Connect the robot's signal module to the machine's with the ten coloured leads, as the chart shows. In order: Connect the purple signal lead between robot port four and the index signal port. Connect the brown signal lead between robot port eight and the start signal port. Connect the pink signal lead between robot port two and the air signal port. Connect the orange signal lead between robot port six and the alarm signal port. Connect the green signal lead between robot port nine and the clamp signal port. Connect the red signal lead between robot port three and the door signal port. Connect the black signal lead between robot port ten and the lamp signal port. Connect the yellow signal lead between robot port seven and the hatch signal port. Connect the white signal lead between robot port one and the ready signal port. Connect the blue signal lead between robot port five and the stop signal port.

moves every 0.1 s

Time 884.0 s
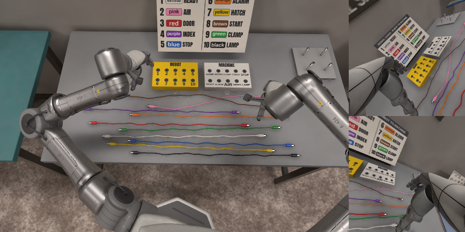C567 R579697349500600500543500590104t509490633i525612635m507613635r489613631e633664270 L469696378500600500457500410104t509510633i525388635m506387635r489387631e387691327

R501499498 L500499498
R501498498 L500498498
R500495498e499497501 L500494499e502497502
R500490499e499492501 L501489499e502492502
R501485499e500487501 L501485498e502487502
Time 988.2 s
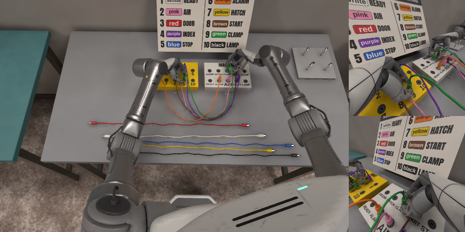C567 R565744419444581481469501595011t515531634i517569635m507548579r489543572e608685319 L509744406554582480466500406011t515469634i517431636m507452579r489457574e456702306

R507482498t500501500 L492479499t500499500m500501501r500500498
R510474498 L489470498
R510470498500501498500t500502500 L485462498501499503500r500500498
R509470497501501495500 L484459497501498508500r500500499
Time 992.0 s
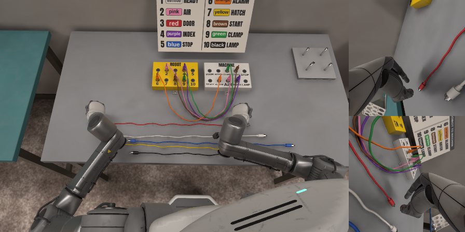C567 R577743351558581499501500600009t516533635i517569635m507547580r489543572e625706286 L410743354441581502498500400010t516468634i517431636m507453580r489457571e407704247

hold
R500505500500500495500 L501505500500499505500
R500512500500501490500 L501512500500499511500
R499519500500501485500 L502519501500499516500
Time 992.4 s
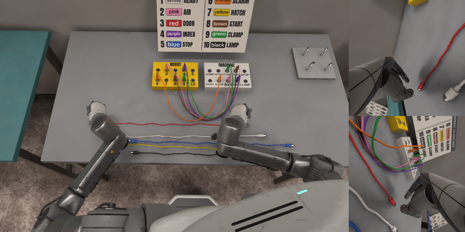C567 R577745351564577499502500600009t516533635i517569635m507547580r489543572e623707287 L410745355436577501498500400010t516468634i517431636m507453580r489457571e409705248

R499522500500501483500 L501522500500500518500
R499521500500500483500 L502522500500500517500
R499518499500500486500e481501509 L502518499501500514500
R500514499500500491500 L502514499501500509500
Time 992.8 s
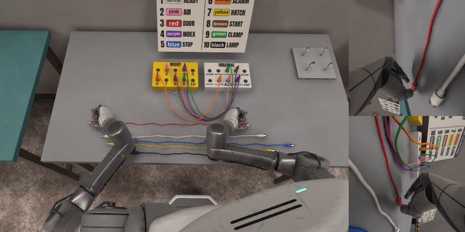C567 R577753352578562498503500600009t516533635i517569635m507547580r489543572e614708290 L409753355421562501499500400010t516468634i517431636m507453580r489457571e415709251

R500511499 L502511498
R501508499 L501507499
R501505499 L501504499
R501503499
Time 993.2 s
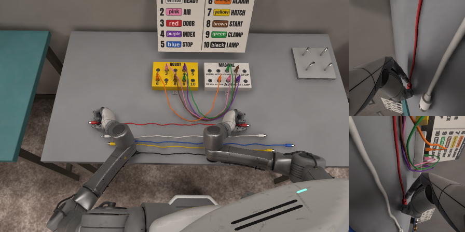C567 R577757352582558498503500600009t516532635i516568635m507547580r489543572e612709291 L409757355418557501499501400010t516468634i517431635m507453580r489457571e416710251

R501502499500500500500
Li500501500
hold
Rt500503499i500499500 Lt500499500i500502500
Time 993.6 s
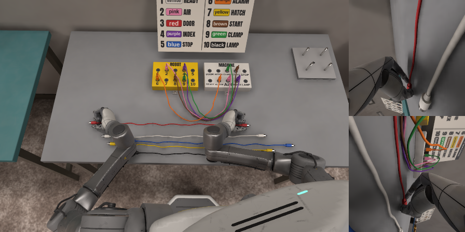C567 R577757352582557498503500600009t516532635i516568635m507547580r489543572e612709291 L409757355418557501499501400010t516468634i516431636m507453580r489457571e416710251

Rt501506500i500496500 Lt501495500i501505500
hold
Ri501495500 Lt501494500i501507500
R501502499t502508499i501494500 L500502499t501494500i501507500
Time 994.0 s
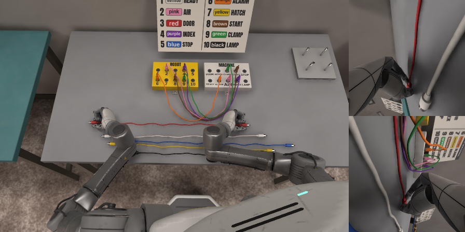C567 R577757352582557498503500600006t516534635i517565636m507547580r489543572e612709291 L410757355418557502499501400005t516465635i517435636m507453580r489457571e416710251

Rt502509499i501494500 Lt501493499i501508499
Ri501493500 Lt501492499i501509499
Rt501505499i501494499 Lt501496499i501506499
Rt502515495i503487495m500500498r500500499 Lt502486496i503515495m500500499r500500499
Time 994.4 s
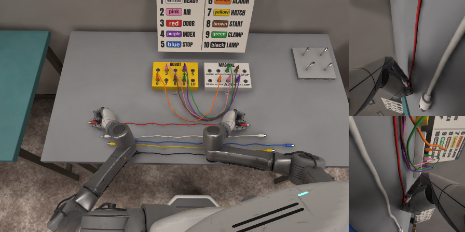C567 R577757352582557498503499600003t516536636i517563637m507547580r489543571e612709291 L410757355418557502499501400003t516464635i517438637m507453580r489457571e417710251

Rt503525491i504477490m500500496r500500497 Lt503475491i505524489m500500496r500500497
Rt504532486i506470485 Lt504468486i506531484r500500497
Rt504531487i506471486m500500496r500500497 Lt504469486i506530485m500500497r500500497
Rt504531487m500500497r500500497 Lt504469487i506530486m500500497r500500497
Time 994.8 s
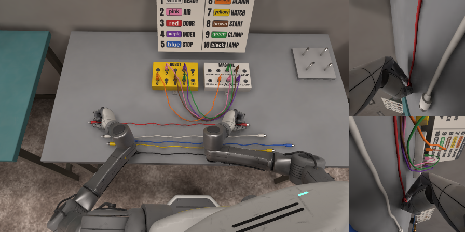C567 R577757352582557498503500600000t516538635i517561636m507547575r489543568e612709291 L409757355418557502499501400000t516462635i517439636m507453576r489457568e417710251

Rt504531487m500500497r500500497 Lt504469487m500500497r500500497
Rt504531487m500500497r500500497 L500502499499500500500t504469488m500500497r500500497
Rt504531487m500500497r500501497 Lt504469487m500500497r500499497
R501502499t504531487m500500497r500501497 Lt504469487m500500497r500499497
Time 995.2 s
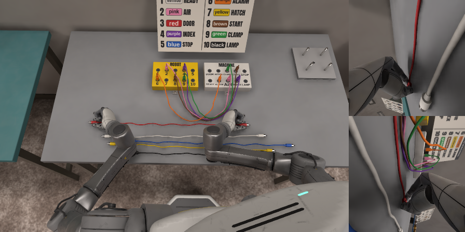C567 R577757352582557498503500600000t516538635i517561636m507547572r489544564e612709291 L410757355418557501499501400000t516463635i517439636m507453572r489456564e417710252

R501500499t504531487m500500497r500501497 L500500499t504469487m500500497r500499497
R501496499500500501500t504531487m500500497 L500496499t504469487m500499497r500499498
R501490500500500502500t504531487m500501498r500501498 L501490500500500498500t504469487
R500483501500500503500t503528489i505474489m500501498 L503482501500500496500t503472489i505527487m500499498r500498499
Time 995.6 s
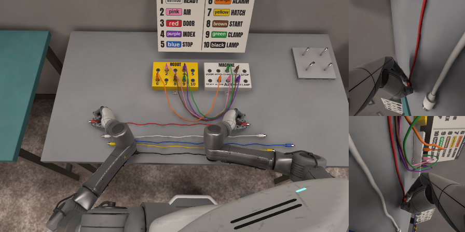C567 R577754352581559498502500600001t516538635i517561636m507548569r489545561e613709291 L410754356419558501499500400001t516462635i517439636m507452568r489455561e416710251

R499477502501500506500t502519493i503482493r500502499 L507476502499501494500t502481494i504519493
R498475504501500509500t501516495i502486495m500501499 L509475503498502492500t502484495i503516494e492494506
R499480504500500509500t502517494i503484494 L509479504498502492500t502484495
R499486504500500506500t502520493i504481492 L507485504499501493500t502484495i500516494
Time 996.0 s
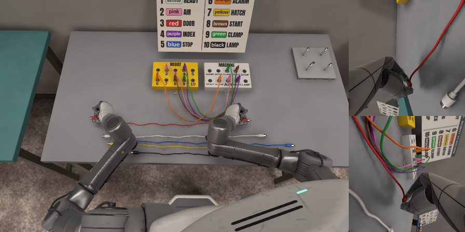C567 R576746354574567498502500600001t516538635i517562636m507549567r489547560e616707291 L413746357425566502496498400002t516463635i519439636m507451567r489453560e413708252

R499493502500500503500t502523492i504478491 Lt502484495
Rt501516495i501485495 Lt502484495
Rt502516495 L501499499
Rt502515495
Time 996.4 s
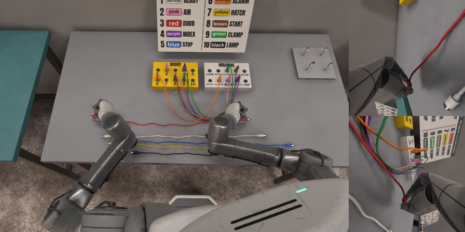C567 R575745354573569498502500600001t516538635i517563636m507549567r489547560e616707292 L413745358427568502496498400002t516463635i518439636m507451567r489453560e413708253

Rt502515495i503484494
Rt502515495
Rt502515495
R501500499t501516495
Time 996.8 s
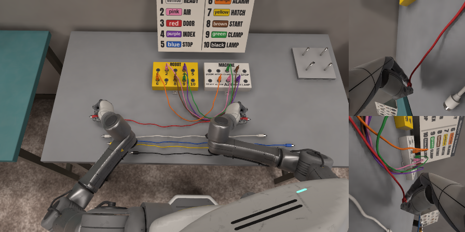C567 R575745354573569498502500600002t516538635i518562636m507549567r489547560e616707292 L413745358427568502496498400002t516463635i518439636m507451567r489453560e413708253

Rt502516495
Rt502516495
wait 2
R500494502500500503500 L505493502499500498500
R498488506500500505500e503495507 L509487506499501495500
R496480511500500509500e503493509 L516479512499501491500t504482494i502517493
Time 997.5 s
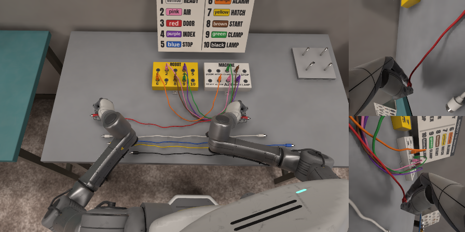C567 R574743356570571498502500600002t516538635i518562636m507549567r489547560e617706293 L415743359429570501495498400002t516463635i518439636m507451567r489453560e413708254

R494475516500500512500e502492510 L521476517498502489500t504483495i502516494
R491471522500500515500e501492510 L529471523497503485500t504482494i503517494
R490471526501500518500e500492512 L535470527497503482500t504484495i503516495
R488472528501500520500 L538470531497503481500t504481494i502519493
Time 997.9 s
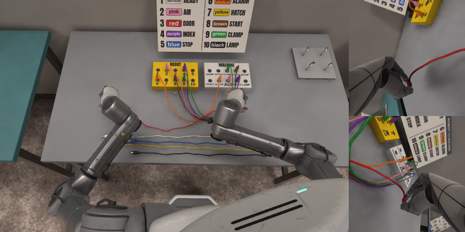C567 R571735363558582498502500600002t516538635i518562636m507549567r489547560e618703297 L424735366442581501492495400002t516463635i519438637m507451567r489453560e415707266

R488472529501500520500t502517494i502483494 L540472532497503480500t504478493i502522491
R488473530501499520500t503520493i503481492 L540472532497503480500t505476491i504525489
R489474530501499520500t503523492i504478491 L539473532497503480500t505473489i505527488
R489476530501500521500t503525490i504475489 L539476533497504480500t506470487i506529486
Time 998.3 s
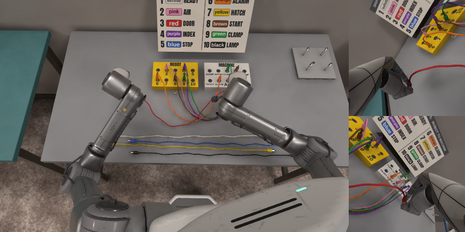C567 R565724376533595499502500600001t516538635i517562636m507549567r489547560e616700301 L441724380466594499486494401001t516463635i517439636m507451567r489453560e423705283

R488480530501500521500t504528489i505473488 L540480533497504479500t505469487i506530486
R487485531501500521500t504530487i504470485e495494509 L541485533497503479500t505469487
R487490532501500520500t504530487 L541489534497503480500t505470487i506531485
R488494532501500521500t504530487i505470486 L542493535497503480500
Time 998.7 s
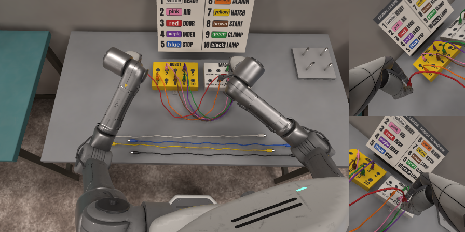C567 R557717391501600499502501600001t516538635i517562636m507549567r489547560e614698305 L461717395497600493478493403001t516462635i517439636m507451567r489453560e433701298

R488498532501500521500t504530487i506471486 L542497535497503480500
R487499532502500521500t504530487 L542499535498503479500
R486500532502500520500t504530488 L542500535498503480500
R487501532501500520500t504530488 L541501535498503480500
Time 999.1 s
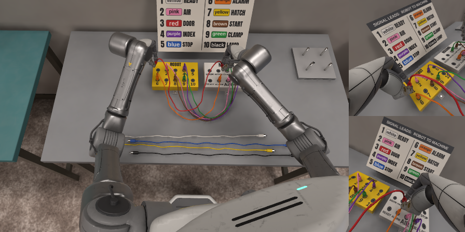C567 R552716403476597500502500600001t517539635i517562636m507549567r489547560e610697307 L478717408522597488472494404001t516462635i517439636m507451567r489453560e445696311

R487503532501500521500t504530487 L541504534498503480500
R488510530501500520500t504530487 L538514532498502480500
R489518526502501518500t504530487 L533525527498502483500
R494528515501501513500t504530487 L520536516499501488500
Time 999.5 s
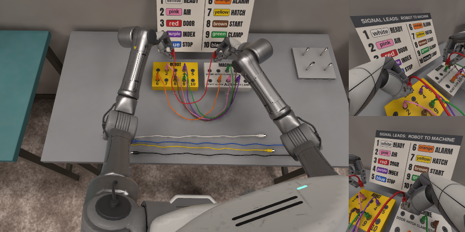C567 R545720417447585500501500600001t517539635i517562636m507549567r489547560e604696311 L497721423549585480466498406001t516462635i517439636m507451567r489453560e456686322

R498533505501501507500t504530487 L507541503500500494500
R500533499t504530487 L500536494501499497500
R500529497501500501500t504530487 L498526490
R500522497t504530487 L498515490
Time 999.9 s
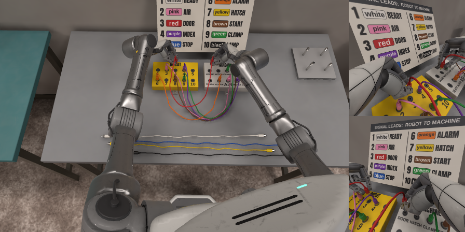C567 R544732419442581501501500600001t517539635i517562636m507549567r489547560e601698309 L500735423555581480465500406001t516462635i517439636m507451567r489453560e459686322

R501517498t504530487 L499509491t505477491i504524490
R501512499t504530488 L500505493t504485495i503516494r500500499
R501508499500501500500t503522492i504477491 L500502495t502484495
Rt502514496i503485495 L500500496t502484495i502517494
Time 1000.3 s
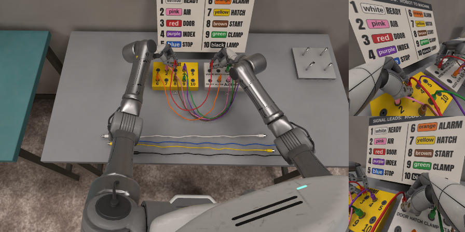C567 R544738419441581501501500600001t516538635i517562636m507549567r489547560e600699308 L499738421555582481466500406002t516463635i519438637m507451567r489453560e459689320

Rt502515495 Lt502484495
Ri499484494 Lt502484495r500500501
Ri501485494 Lt502484495
Lt502484495
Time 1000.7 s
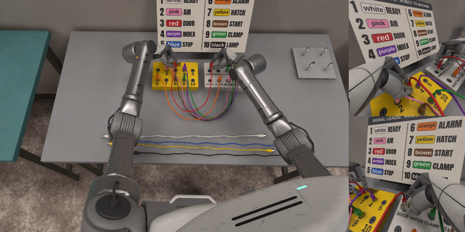C567 R544738419441581501502500600002t516538635i518562636m507549567r489547560e600699308 L499738421554582480466500406002t516463635i518438637m507451567r489453560e459690320

Lt502484495
R499498498 L500499498t502484495
Lt502484495
Lt502484495
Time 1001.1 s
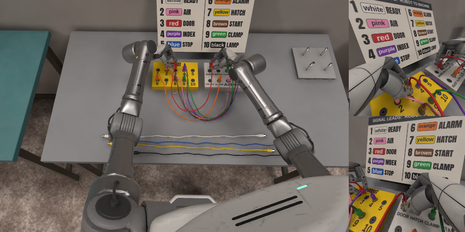C567 R544738419441581501502500600002t516538635i518562636m507549567r489547560e600699308 L499739421554582480466500406002t516463635i518438637m507451567r489453560e459690320

Lt502484495
Lt502484495
Lt502484495
R500501499499500500500 L500500497t502484495
R500504499498500500500 L500502497499500500500t502484495
R500506499498500500500 L500504497t502484495
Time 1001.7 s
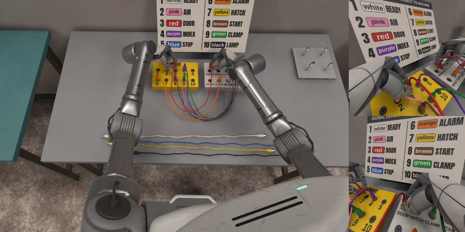C567 R544739419441581500502501600002t516538635i518562636m507549567r489547560e600699308 L499739420554582480466500406002t516463635i518438637m507451567r489453560e459690320

R500505499 L500503498t502484495
R500504499 L500503498t502484495
R500503499 L500503498t502484495
R499503499 L500503498t502484495
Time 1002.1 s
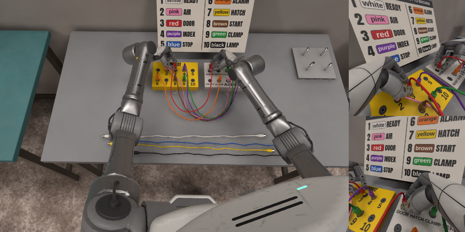C567 R544742419441581500502502600002t516538635i518562636m507549567r489547560e599699308 L499741420554581480466499406002t516463635i518438637m507451567r489453560e459689320

R499503499 L500504498t502484495
R500503499 L501504498t502481494i503520493
R500503499t505519494i502482493 Lt502478493i503523491
Rt505521493i503479492 Lt503475491i503525489
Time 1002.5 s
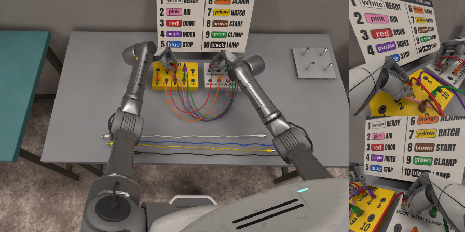C567 R544742419441581500502502600001t516538635i518562636m507549567r489547560e598699309 L499742420554582480466500406001t516463635i523439637m507451567r489453560e460689321

Rt505524491i503477490 Lt503472489i501528487
Rt505527489i503474488 Lt504470487i501530485
Rt506529488i500471486 Lt504468487i505532485
Rt507530487i500470485 Lt504468487
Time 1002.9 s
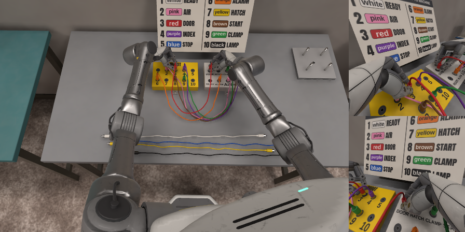C567 R544742419441581500502502600001t516538635i520561636m507549567r489547560e598699309 L499742420554582480466500406001t516463635i518439637m507451567r489453560e460688321

Rt507530487i503471486 Lt504468487
Rt507531487 Lt504468487
R501503498 L499504498t504468486
R501505498 L499506499t504468486
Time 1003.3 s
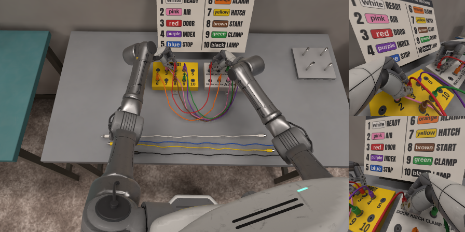C567 R544742419441581500502501600001t516538635i518561636m507549567r489547560e598699309 L499742421555581480466500406001t516463635i517439637m507451567r489453560e460688321

R501507498 L500508499t504468487
R500509499 L500509499t504468487
R500509499 L500510498t504468487
R500510499 L500511498t504468487
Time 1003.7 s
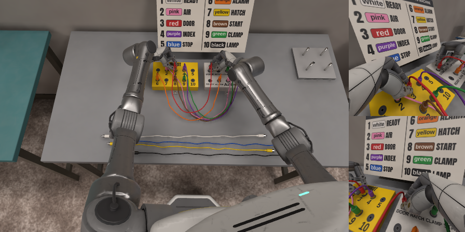C567 R544743419441581500502501600001t516538635i518561636m507549567r489547560e598698309 L499743421555581480466500406001t516462635i517439637m507451567r489453560e460687322

Lt504468487
Lt504468487
Lt504468487
Lt504467486
R500503499 L499504498t504467486
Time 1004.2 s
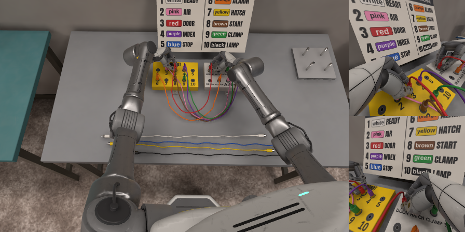C567 R544744419441581500502501600001t516538635i518561636m507549567r489547560e598698309 L499743421555581480466500406001t516463635i517440637m507451567r489453560e461686323

R500501499t507531487 L499502498t504467486
Rt508531487 Lt504467486
Rt508531487 Lt504467486
Rt508531487 Lt504467486
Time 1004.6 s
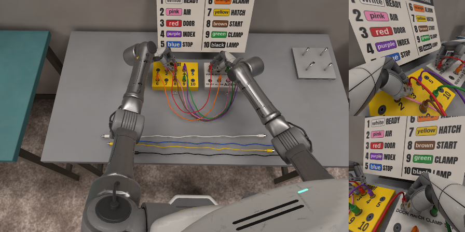C567 R544744419441581500502502600001t516538635i518561636m507549567r489547560e598699309 L499743421554581480466500406001t516463635i517440637m507451567r489453560e460687322

Rt508531487 Lt504467486
Rt505522492i503479492 Lt504468487i506531485
Rt502507498i501494498 Lt502477492i504521491m500501503r500501503
Rt500499500i501500500 Lt501493497i501504497m500501505r500503507
Ri501500500 Lt499504499i498493499m500503509r500502506
Ri500501500 Lt499505499i498492499m499502509r500501506
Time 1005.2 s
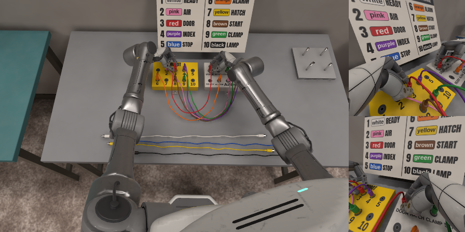C567 R544744419441581500502502600004t516536635i518563636m507549567r489547560e598699309 L499744421554581480466499406003t516464634i518437636m507453573r489456566e460687322

Rt500500499 Li498492499m500502505r500501505
Rt499497499i499503499 L500499498500500500500t499503500i499496500m500500502
Rt499495499i499506499m500500502r500498504 L500499497i500499500m500499501
Rm500497505r500499505
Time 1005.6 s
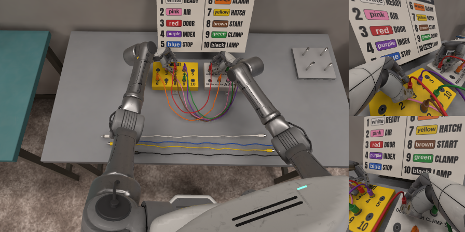C567 R544745419441581499502502600010t515532634i517567635m507549569r489545562e598699309 L499744421554582480466499406010t515468634i516430635m507454579r489457571e460687322

Rt500499500i499503500m499498508r500499506 Li500501500m500499501
Rm499499504r500499506 Lm500499501
Rm500500502r500499505
R501497498t500501500m500500502r500499504 L500498498
